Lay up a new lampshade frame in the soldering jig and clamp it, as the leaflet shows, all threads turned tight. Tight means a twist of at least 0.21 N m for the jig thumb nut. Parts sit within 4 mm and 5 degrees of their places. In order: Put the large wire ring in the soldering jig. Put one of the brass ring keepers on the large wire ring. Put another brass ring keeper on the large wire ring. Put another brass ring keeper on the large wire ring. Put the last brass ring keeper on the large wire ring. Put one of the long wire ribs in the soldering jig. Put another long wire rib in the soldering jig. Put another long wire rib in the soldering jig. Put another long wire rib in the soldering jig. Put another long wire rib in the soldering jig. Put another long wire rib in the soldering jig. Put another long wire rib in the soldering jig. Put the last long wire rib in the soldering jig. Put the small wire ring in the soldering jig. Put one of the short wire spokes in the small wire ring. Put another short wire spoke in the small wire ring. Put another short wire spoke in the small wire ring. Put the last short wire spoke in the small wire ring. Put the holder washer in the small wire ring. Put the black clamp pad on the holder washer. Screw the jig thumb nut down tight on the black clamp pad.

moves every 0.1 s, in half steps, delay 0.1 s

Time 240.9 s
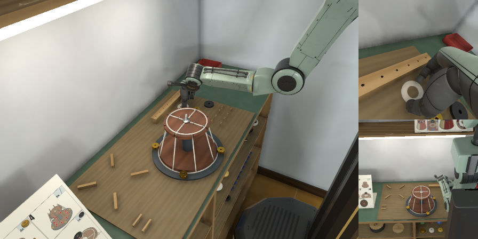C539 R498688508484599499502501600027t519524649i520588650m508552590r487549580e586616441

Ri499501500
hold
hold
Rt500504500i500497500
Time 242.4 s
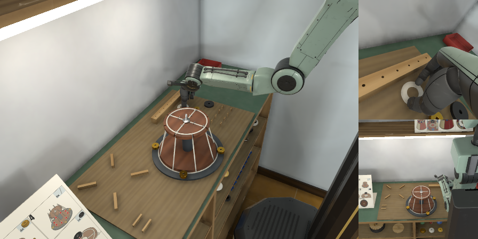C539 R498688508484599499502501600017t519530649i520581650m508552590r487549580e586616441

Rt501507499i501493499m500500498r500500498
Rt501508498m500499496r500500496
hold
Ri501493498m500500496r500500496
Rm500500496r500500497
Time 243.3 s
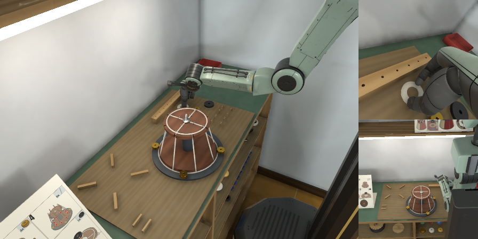C539 R498688508484599499502501600017t519530649i521580650m508552581r487549572e586616441

R502492500m500501497r500501497
R500486500t500507499i500494499
R500482500t500505499i500496499m500501500r500501500
R500482500m500500502r500500502
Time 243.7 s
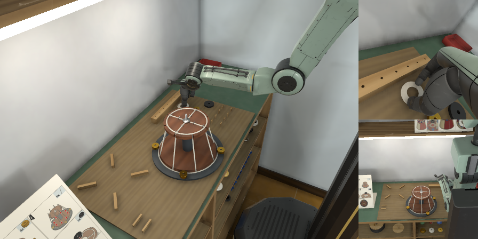C539 R498686508485599499502501600017t520530649i520580650m508553578r486551569e587616440

R500486500m500500503r500499503
hold
hold
hold
hold
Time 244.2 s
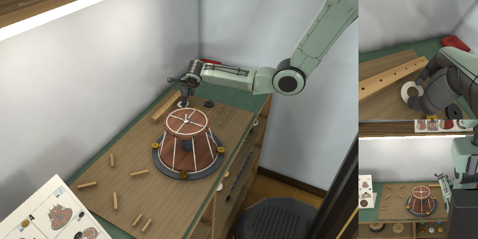C539 R498684508485599499502501600017t520531649i520580650m508553581r487550572e587616440

R501478487500498500500
R503454472500496498500
R505438453498492499500
R506434435498488499500
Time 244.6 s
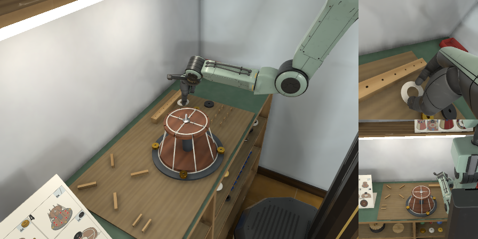C539 R499676502485599498499502600017t520531649i520580650m508553581r487550572e591618437

R506430426498488499500t500505499i501494499m500500501
R506430426498490499500t500506499
R504432427498492500500t500507499i501493499m500500499r500501499
R502432425500492500500m500500498r500501498
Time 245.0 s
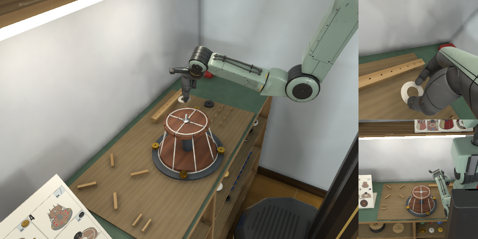C539 R500660486485599497491502600016t520531649i520580650m509553581r487550572e596619432

R504434423500492500500m500500497
R503436421498494500500r500500498
R501438419498494500500
R500440418500494500500
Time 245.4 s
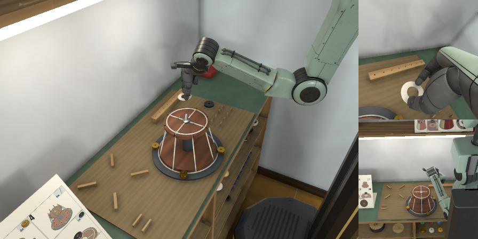C539 R501646469484599497486501599016t520531649i520580650m509553579r487550570e598620429

R501448413500494500500
R500454409500494500500
R501462405498492499500
R501472403498492499500
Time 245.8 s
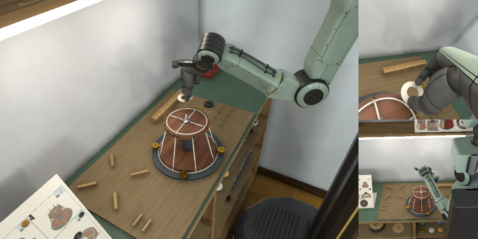C539 R501636450484599497482500598016t520531649i520580650m509553578r487550570e596619426

R501496411498492499500
R500518424497492497500
R501536454497494497500
R500546484
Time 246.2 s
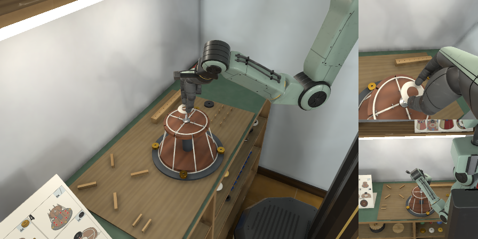C539 R501638434485599496477500597016t520531649i520580650m509553578r487550570e597619423

R500544498
R500532500
R502518500
hold
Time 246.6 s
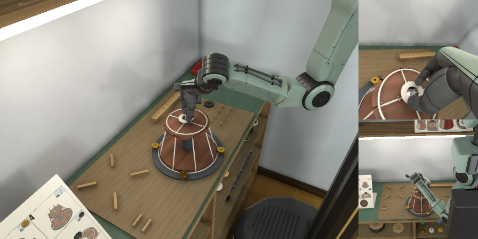C539 R501645434486599495476501597016t520531649i520580650m509553578r487550570e600620424

hold
hold
R502500501501500506500
R502502500503500512500
